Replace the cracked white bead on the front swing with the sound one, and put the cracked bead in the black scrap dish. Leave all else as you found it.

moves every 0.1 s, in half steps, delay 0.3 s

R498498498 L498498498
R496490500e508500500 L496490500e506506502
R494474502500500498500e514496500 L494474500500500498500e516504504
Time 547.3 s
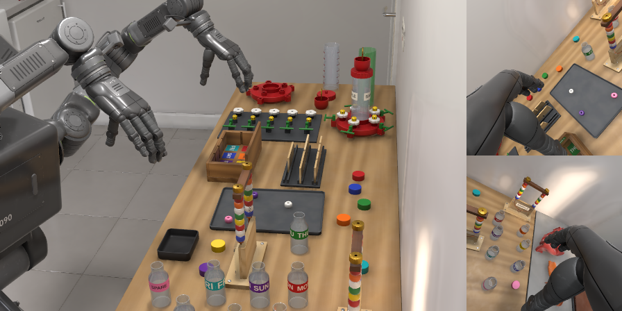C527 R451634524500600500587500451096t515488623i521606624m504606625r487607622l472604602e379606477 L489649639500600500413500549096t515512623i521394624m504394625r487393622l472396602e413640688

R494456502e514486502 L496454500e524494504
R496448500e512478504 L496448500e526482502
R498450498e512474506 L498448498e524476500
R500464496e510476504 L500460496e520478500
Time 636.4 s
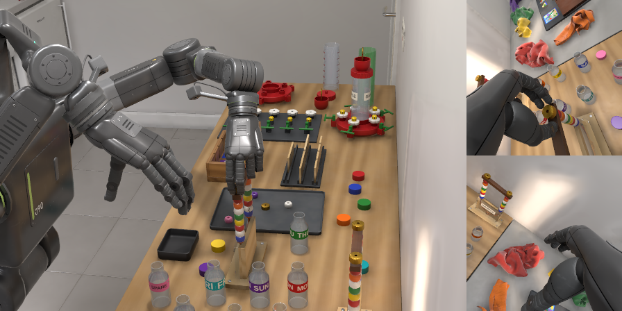C527 R467622456500600500598500480096t515488623i521606624m504606625r487607622l472604602e395622422 L497668545499600501513499599028t515475624i524432625m506431626r490460566l479461559e468633635

L497496501500580500500
L497500501502538501500
hold
L498498506
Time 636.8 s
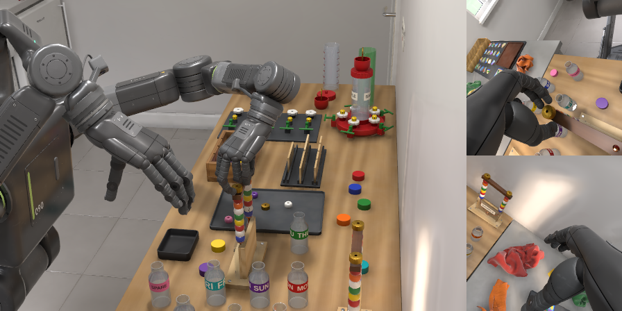C527 R467622456500600500598500481096t515488623i521606624m504606625r487607622l472604602e395622422 L497668545500600500581500558028t515475624i524432625m506431626r490460566l479461559e474636615

L499498504501500498500
L497498501
Lt500495500i499505500m500505500
hold
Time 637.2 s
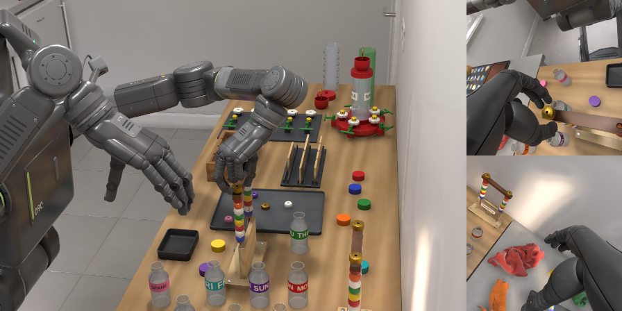C527 R466622456500600500598500481096t515488623i521606624m504606625r487607622l472604602e395622422 L497668545500600500590500544028t515475624i524432625m506431626r490460566l479461559e474637610

L497498503t500495500i500505500m500506500
Lt500496500i500505500m500506500
Lt500496500i500505500m500506500
Lt499500500i500506500m500500499
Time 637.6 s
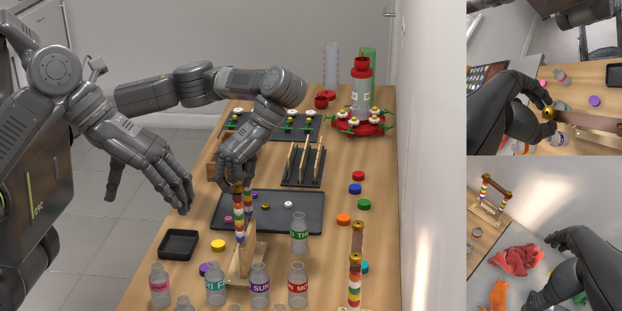C527 R466622456500600500598500480096t515488623i521606624m504606625r487607622l472604602e395622422 L497668545500600500590500544021t515471624i524435625m506435626r490460566l479461559e474637609

Lt500494498i500502499m500503498
Lt501487496i499504498m500506497r500500498l500500498
Lt501484496i499505498m500507498r500500497
Lt501487496r500500497l501500497
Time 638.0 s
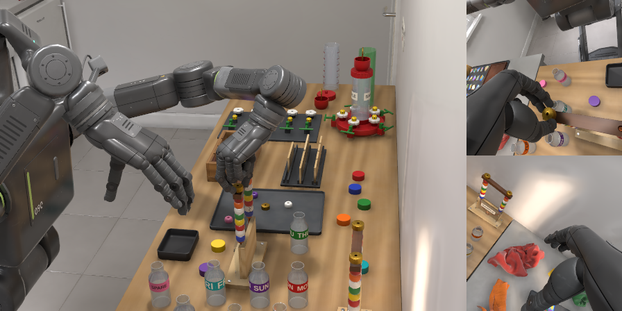C527 R466622456500600500598500480096t515488623i521606624m504606625r487607622l472604602e395622422 L497668545500600500590500544016t515470625i524440626m506439626r490460566l479461559e474637610

L497498501500482500500r500500497
L499498504501440498500i498506498r500500497l501499498e495498559
L498498506501402498500r500500497l500500498
L498498508498384499500m499507497r500500497l500500498e472484617
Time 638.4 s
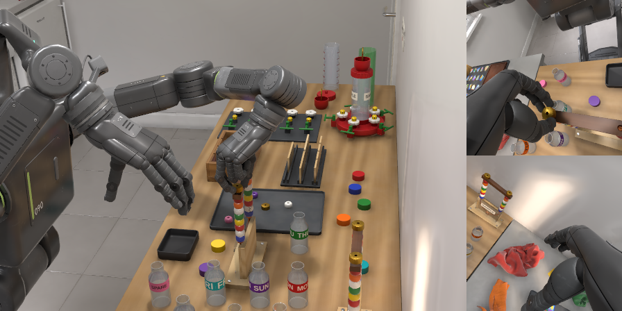C527 R466622456500600500598500481096t515488623i521606624m504606625r487607622l472604602e395622422 L497668545500600500590500544014t515468624i524439626m507439626r490460563l479461557e474637610

L496498505498380499500t502486496i499507498m499508497l500500498
L497498503498382499500t503484495i499507497m499509496r500499497l500499498
L498498499498388499500t503483495i499508497l500499498e458446564
L500498500498394499500
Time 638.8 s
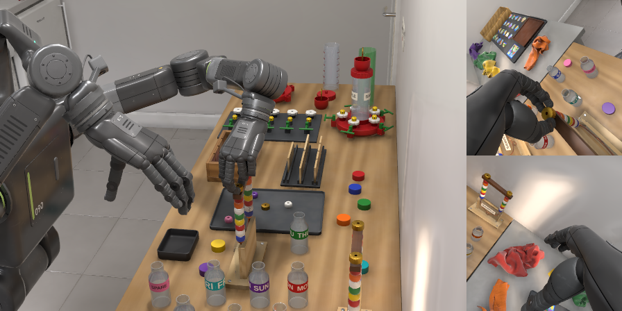C527 R467622456500600500598500481096t515488623i521606624m504606625r487607622l472604602e395622422 L497668545500600501552499585014t515468624i523440625m506439626r490460560l479461554e471635626

L497498501498402499500r500499499l500499499
L497498501498404499500e466428500
L497498501500406500500
L497498501500406500500r499499499l500499499
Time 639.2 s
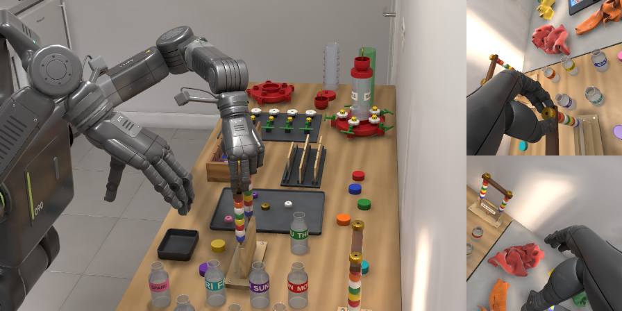C527 R466622456500600500598500480096t515488623i521606624m504606625r487607622l472604602e395622422 L497668545500600501477499597013t515468624i524440625m506439625r490459557l478460552e463625640

L497498501500400500500t502488497i499505499m500506498e484432440
L497498501500396500500r500498499
L498498499500388500500t502487496i498506498e487436399
L500498500500384500500t501486495i498507497m500507497r500499500
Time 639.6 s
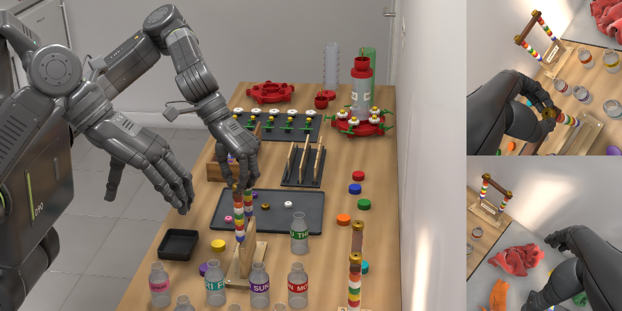C527 R466622456500600500598500481096t515488623i521606624m504606625r487607622l472604602e395622422 L496668545499600501417499556013t515468624i524440625m506439625r490458556l478458551e458611636

L500498500500380500500t502484495i498508497m500508497e490464381
L500498500500380500500t502483494
L497498501500382500500
L497498501500382500500
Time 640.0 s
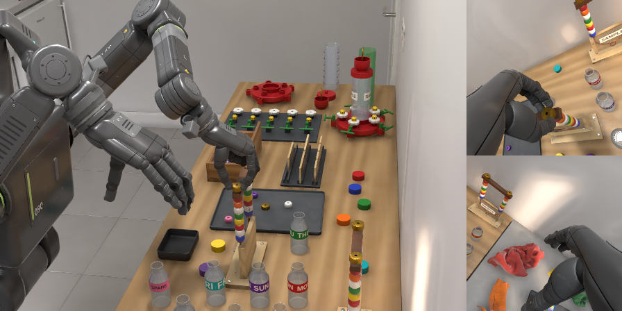C527 R466622456500600500598500481096t515488623i521606624m504606625r487607622l472604602e395622422 L497668545499600500402499480014t515468624i523440625m506439625r490457556l478458551e455599618

L497498501500380500500
L498498499500382500500
L498498499498382499500e529558442
L499500504500386500500e518546451
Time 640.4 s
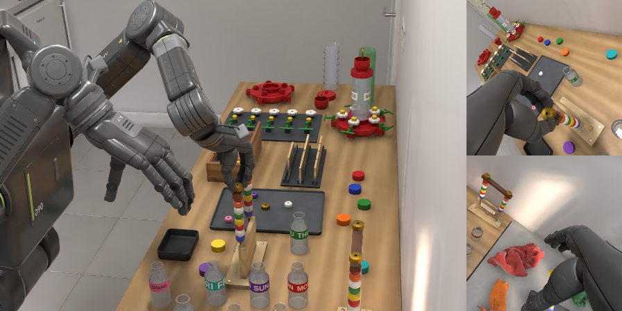C527 R466622456500600500598500481096t515488623i521606624m504606625r487607622l472604602e395622422 L497668545500600500440500420014t515468624i523440625m506439626r490457556l478458551e456599596

L499498504500424500500
L499496502500468500500
L497498503498494499500t502486496i499507498
Lt502489497i499506498m500507497
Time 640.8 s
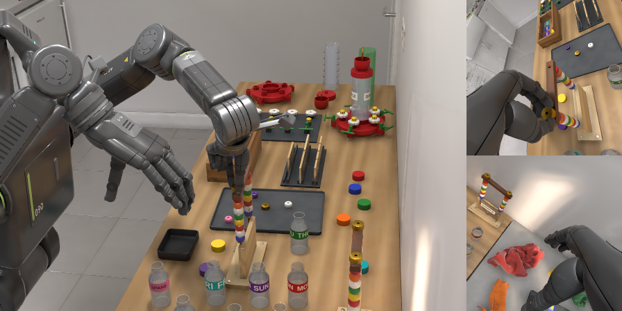C527 R467622456500600500598500481096t515488623i521606624m504606625r487607622l472604602e395622422 L497668545500600500527500404014t515468624i523440625m506439626r490457556l478458551e460608584

hold
Lt501494498i499503499m500504498
Lt500499500i500501500m500501500
L499498502t500500499i500499500m500499500
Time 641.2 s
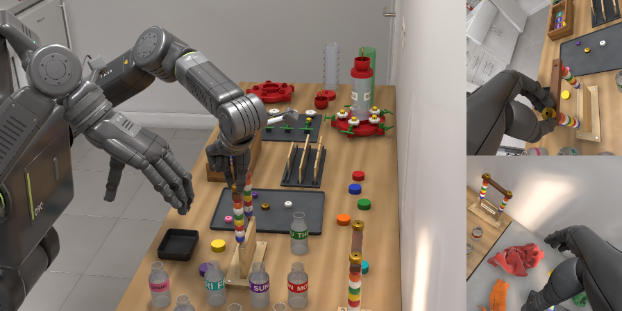C527 R466622456500600500598500481096t515488623i521606624m504606625r487607622l472604602e395622422 L497668545500600499533499406014t515468624i524440625m506439626r490457556l478458551e460609582

Lt500501500i500498500m500498500
Lt500501500i500497500m500497500
Lt500502500i500497500m500497500
Lt500505500i500494500m500494500r500501502l500501501
Lt500504500r500502506l501502505
Lr500501504l500502504
Lr500503504l501502506
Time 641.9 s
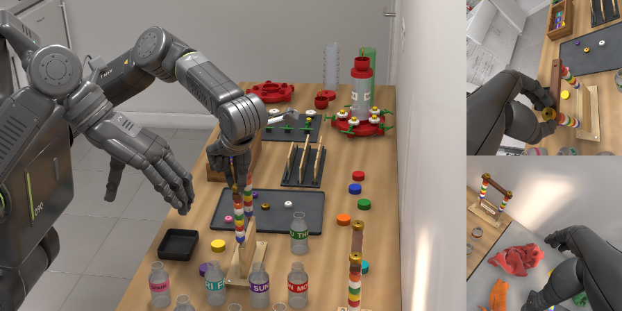C527 R466622456500600500598500481096t515488623i521606624m504606625r487607622l472604602e395622422 L497668544500600499532499405021t515472624i524436625m506435626r490457556l478458551e460609582

L497498503500522500500r500502504
L497498503500564500500l501500504e501488530
L497498503500600500500l500500502
L499498504500616500500r500500502
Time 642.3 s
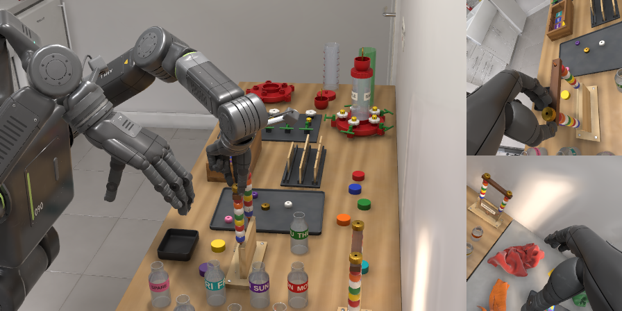C527 R466622456500600500598500481096t515488623i521606624m504606625r487607622l472604602e395622422 L497668544500600499531499405029t515475624i524431625m506431626r490460562l478461557e460609582

L499496504500618500500
L497498501500618500500r500499501
L497498501500618500500r500499501
L497498503500618500500
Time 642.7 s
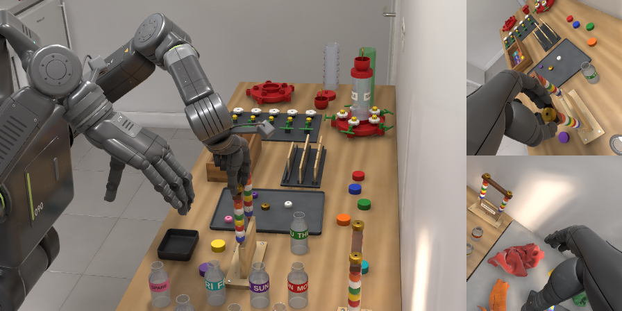C527 R466622456500600500598500481096t515488623i521606624m504606625r487607622l472604602e395622422 L497668545500600500464500407029t515475624i524431625m506431626r490461565l478461559e459605591

L497496503498618499500
L497498503500618500500e503532614
L499500504500618500500
L499500504499616502500e501554599
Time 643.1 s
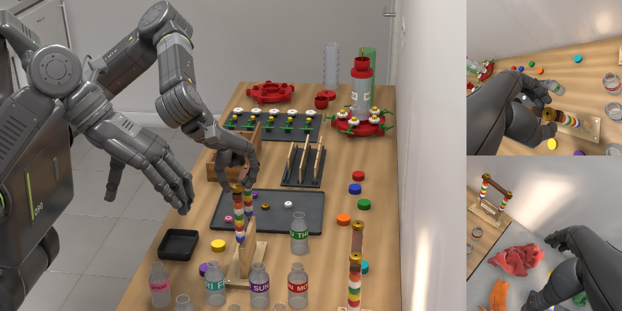C527 R466622456500600500598500481096t515488623i521606624m504606625r487607622l472604602e395622422 L497668545499600500407499464029t515475624i524431625m506431626r490460566l478461559e459603609

L501498504499612502500
L501498504500604500500
L501500504497596501500e510558541
L499500504499592502500
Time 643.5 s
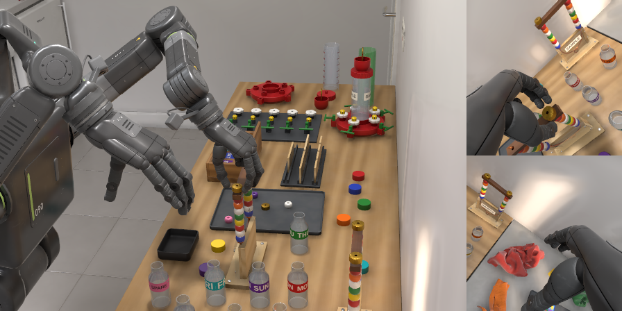C527 R466622456500600500598500481096t515488623i521606624m504606625r487607622l472604602e395622422 L496668545499600501410499544029t515475624i524431625m506431626r490460566l478461559e460611631

L499498502500592500500e521550500
L499498502500594500500
L500498500500600500500
L499500502500606500500e538546443
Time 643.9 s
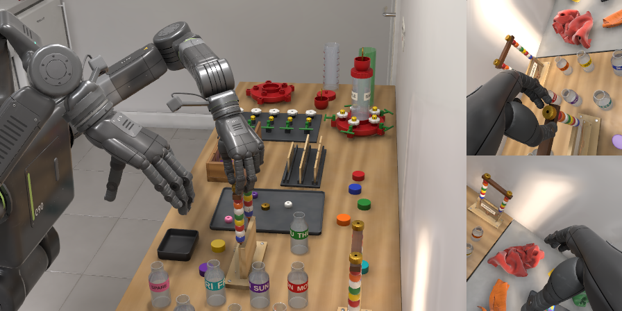C527 R466622456500600500598500480096t515488623i521606624m504606625r487607622l472604602e395622422 L497668545499600501458499591029t515475624i524431625m506431626r490460566l478461559e462623641

L499500502500612500500
L497500501500618500500e534522402
L498498499500618500500
L496496499500612500500
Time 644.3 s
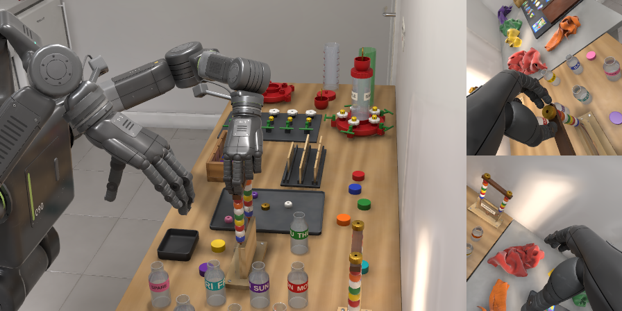C527 R467622456500600500598500480096t515488623i521606624m504606625r487607622l472604602e395622422 L497668545500600501527499596029t515475624i524431625m506431626r490460566l478461559e468633634

L497500501500574500500e509500421
hold
hold
hold
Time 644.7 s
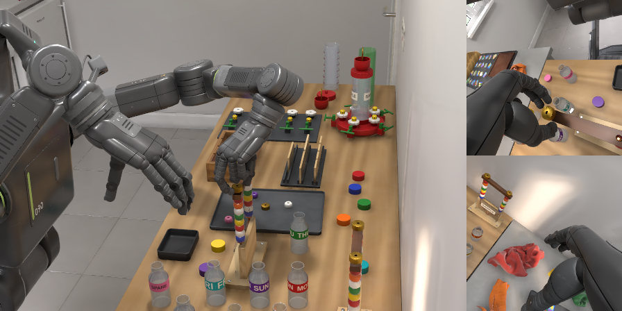C527 R466622456500600500598500480096t515488623i521606624m504606625r487607622l472604602e395622422 L497668545500600500587500549029t515475624i524431625m506431626r490460566l478461559e474637614

hold
Lt500495500i500505500m500506500
hold
Lt500495500i500505500m500506500
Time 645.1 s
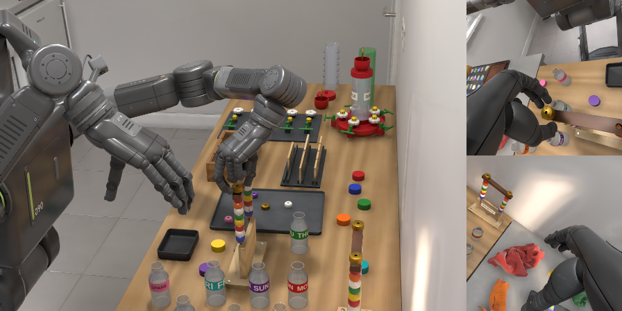C527 R466622457500600500598500481096t515488623i521606624m504606625r487607622l472604602e395622422 L497668545500600500590500544029t515475624i524431625m506431626r490460566l478461559e474636610

L497498503t500496500i500505500m500506500
Lt500496500i500505500m500506499
Lt500501500i500506500m500501499
Lt500496499i500502499m500503499
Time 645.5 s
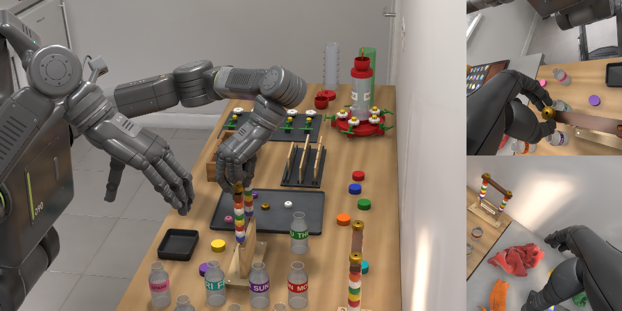C527 R466622456500600500598500480096t515488623i521606624m504606625r487607622l472604602e395622422 L497668545500600500590499544019t515470624i524436625m506436626r490460566l478461559e474636610

Lt501489497i499504498m500506498r500500498l501500499
Lt502486496i499504498m500507497r500500497l501499497
hold
L497498503500476500500i499505498r500500497l501500497
L497498503500432500500r500500497l500500498
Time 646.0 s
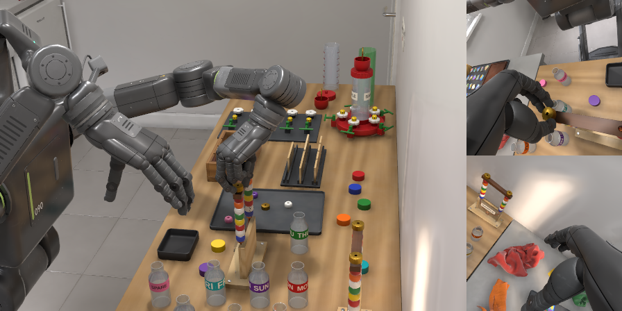C527 R466622456500600500598500481096t515488623i521606624m504606625r487607622l472604602e395622422 L497668545501600500590499544015t515470624i524440625m506439626r490460566l479461559e474636610

L498498506500396500500t501487496i499506498m499507497l500500498e482494606
L498496506500384500500t501485496i499507498m499508497r500500497l500500498
L498496506498380499500t501484495i498508498m499509497l500499498e464472604
L497498501498382499500t502483495r500499497l500499498
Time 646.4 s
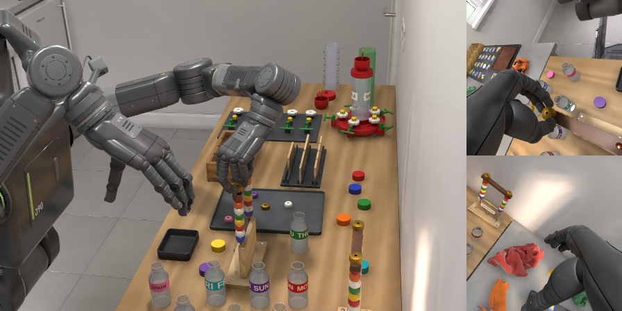C527 R466622456500600500598500481096t515488623i521606624m504606625r487607622l472604602e395622422 L497668545500600501573499568014t515469624i524440625m506439625r490460561l479460555e474637616

L497498501498388499500l500499498e456442564
L497498501498396499500m500509496r500499498l500499498
L497498501498402499500e461424517
L497498501500406500500
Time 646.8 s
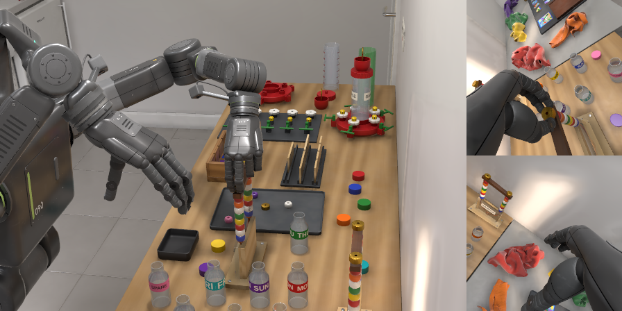C527 R466622457500600500598500481096t515488623i521606624m504606625r487607622l472604602e395622422 L497668545500600501500499600014t515468624i524440625m505440626r490459558l478459553e467632636

L497498501500408500500t501486496i499507498m500508497r499499499
L497498501500406500500t501487496m500507497
L498498499500400500500t501485495i499508497m500508497r499499499e483430436
L498498499500392500500t501486496i499507498m500507497r500499499
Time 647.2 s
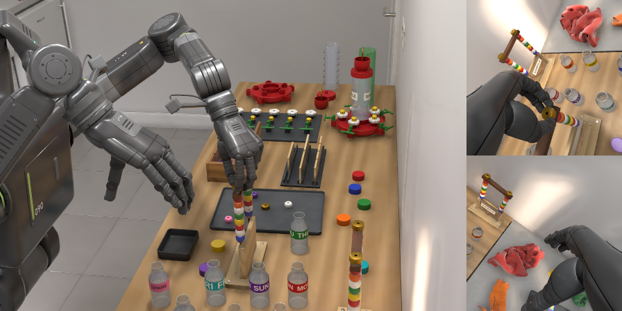C527 R466622456500600500598500481096t515488623i521606624m504606625r487607622l472604602e395622422 L497668545499600501437499578014t515468624i523440625m506440626r490459557l478459551e460617640

L498498499501388498500t501484495m500508497
L498498499501382498500t502483494i498508497m500509496e491454386
L499498502500380500500
L499498502500380500500
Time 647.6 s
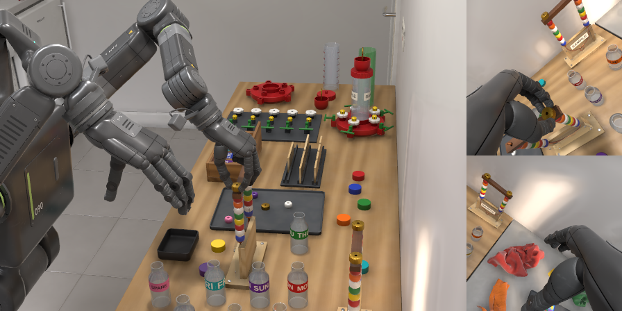C527 R466622456500600500598500481096t515488623i521606624m504606625r487607622l472604602e395622422 L497668545499600500402499518014t514469624i524440625m506440626r490458556l478458551e456604628

L497498501500380500500
L496498499500382500500
L498498499499380502500
L498498499497382501500
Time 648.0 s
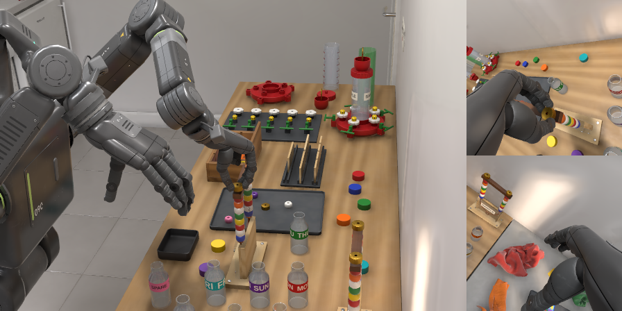C527 R466622456500600500598500480096t515488623i521606624m504606625r487607622l472604602e395622422 L497668545500600500421500439014t514468624i523440625m506440626r490457556l478459551e455598606

L497498501498380499500
L497498503500392500500e512538449
L499498504500432500500
hold
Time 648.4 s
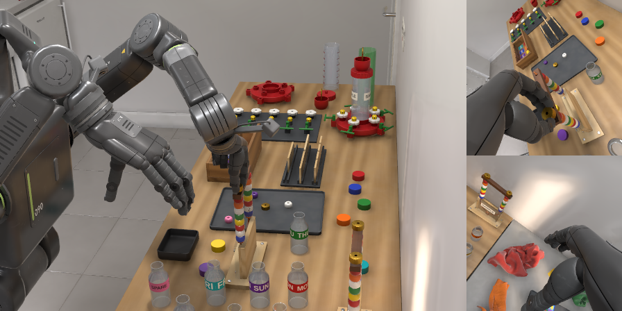C527 R467622456500600500598500481096t515488623i521606624m504606625r487607622l472604602e395622422 L497668544500600499493499400014t514468624i523440625m506440626r490457556l478459551e458604588

Lt502485496i499507498m500508497
Lt502488497i499505499m500506498
hold
Lt501494499i500503499m500503499
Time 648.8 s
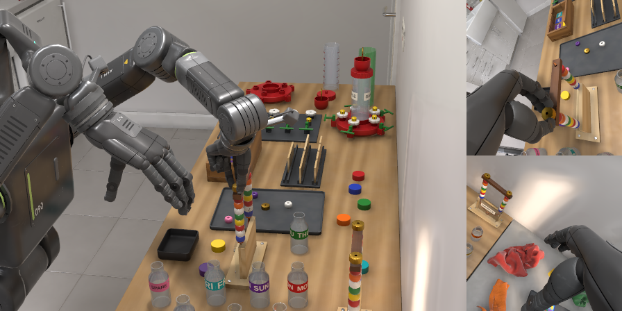C527 R466622456500600500598500481096t515488623i521606624m504606625r487607622l472604602e395622422 L497668545501600500533500405014t514468624i523440625m506440626r490457556l478459551e460609582

Lt499500500i500500499m500500499
Lt500501500i500499500m500499500
Lt500501500i499498500m500498500
Lt500502499i500498500m500498500
Lt500503500i500497500m500497500
Lt500505500i500494500m500494500r500502503l501502502
Lt500503500r500502506l501502505
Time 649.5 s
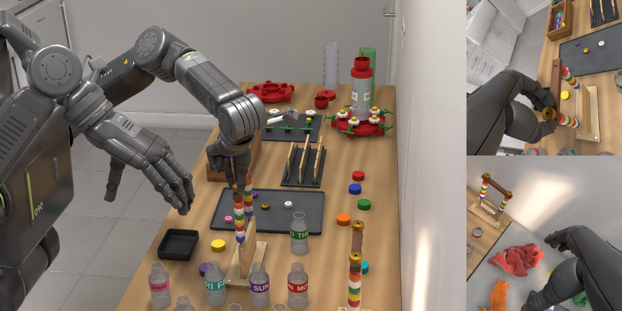C527 R466622456500600500598500480096t515488623i521606624m504606625r487607622l472604602e395622422 L497668545501600500532499405018t515471625i523438626m507437626r490457556l478459551e460609582

Lr500501504l501502505
Lm500499499r500499505l500501503
L497498503500528500500r500500505l500500502e503498511
L497498503500574500500l500500502
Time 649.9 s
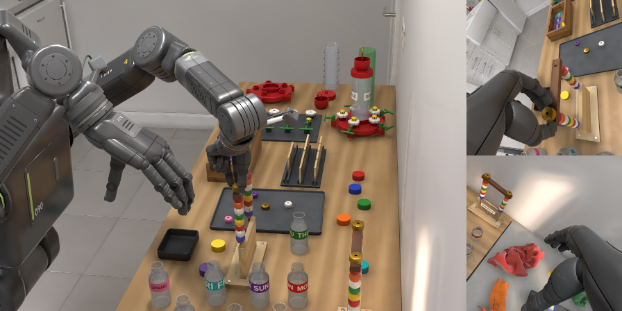C527 R466622456500600500598500481096t515488623i521606624m504606625r487607622l472604602e395622422 L497668545501600500532499405028t514475624i523432625m507432626r490459560l479461554e460609582

L497496503500606500500r500501503
L497496503500616500500l500500502
L497496501500618500500
L497498501500618500500e504490590
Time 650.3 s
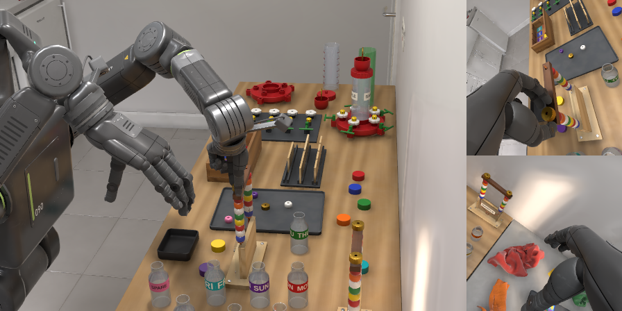C527 R467622456500600500598500481096t515488623i521606624m504606625r487607622l472604602e395622422 L497668545500600499510499400028t514475624i523432625m507431625r490459565l479461557e460607585

L497498503500618500500
L499498504500618500500l501500501
L499498504500618500500e502520610
L497498503499618502500
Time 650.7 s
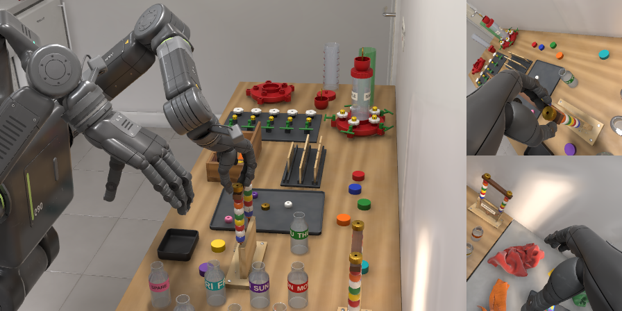C527 R466622456500600500598500481096t515488623i521606624m504606625r487607622l472604602e395622422 L497668544500600499434500425028t514475624i523432625m507431625r490460566l478461559e459602600

L497498503500616500500e501544608
L499498504500612500500
L499500504500608500500
L501500504499602502500
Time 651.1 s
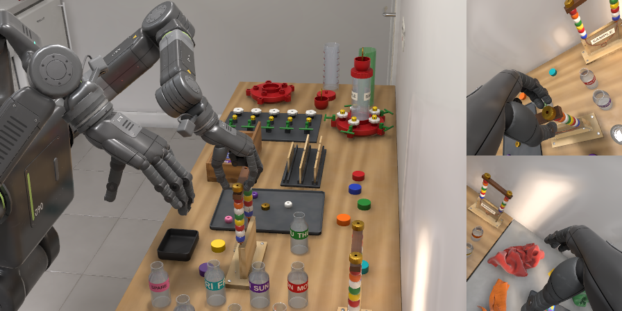C527 R466622456500600500598500481096t515488623i521606624m504606625r487607622l472604602e395622422 L496668545499600500400499510028t514475624i523432625m507431625r490460566l479461560e460606623

L501500504499596502500e509554537
L501500503497592501500
L499498502497592501500e521552500
L499500502500594500500
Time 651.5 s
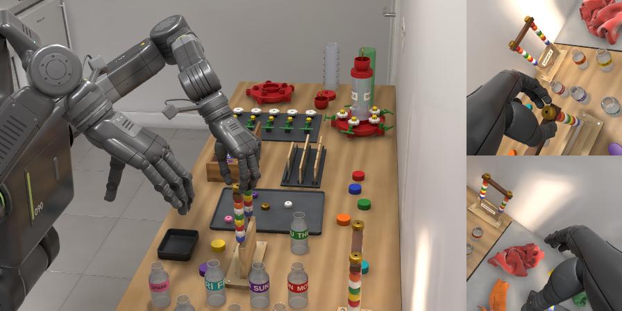C527 R466622456500600500598500480096t515488623i521606624m504606625r487607622l472604602e395622422 L496668545500600501434499575028t514475624i523432625m507431625r490460566l479461560e461618639

L500498500500602500500
L499500502500610500500e537540438
L499498502500614500500
L498498499500616500500
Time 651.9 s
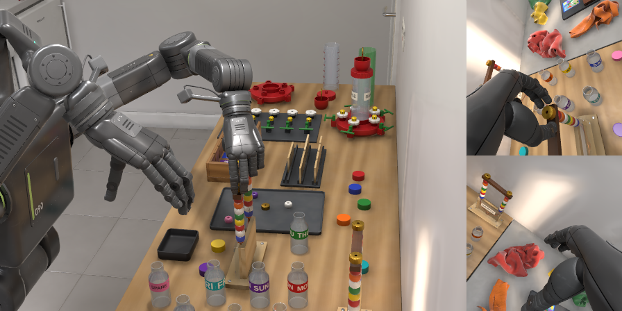C527 R466622456500600500598500481096t515488623i521606624m504606625r487607622l472604602e395622422 L497668545500600501493499600028t514475624i523432625m507431625r490460566l479461560e465629639

L498498499500620500500e525512384
L497498501500606500500
L497496501501564498500
hold
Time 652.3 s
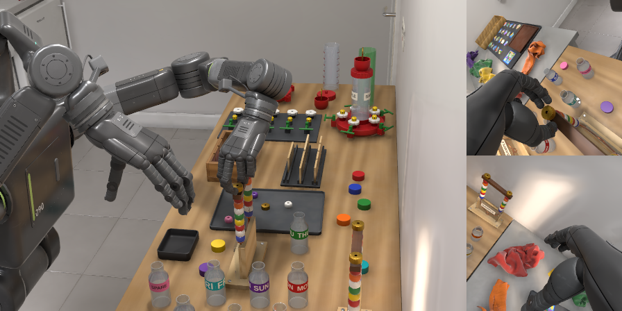C527 R467622456500600500598500481096t515488623i521606624m504606625r487607622l472604602e395622422 L497668545500600501567500574028t514475624i523432625m507431625r490460566l479461560e472636624

hold
hold
Lt501499500i500501500
L497500501500500500500t501496500i500505500m500504500
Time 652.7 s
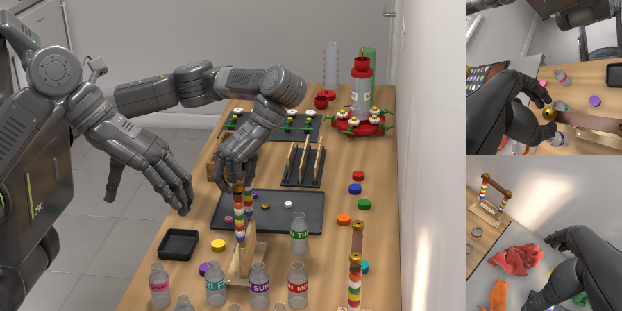C527 R466622456500600500598500480096t515488623i521606624m504606625r487607622l472604602e395622422 L497668545500600500590500543028t514475624i523432625m507431625r490460566l479461560e474636610

L499500502
Lt500496500i500505500m500504500
Lt500496500i500505500m500504500
Li500505500m500504500
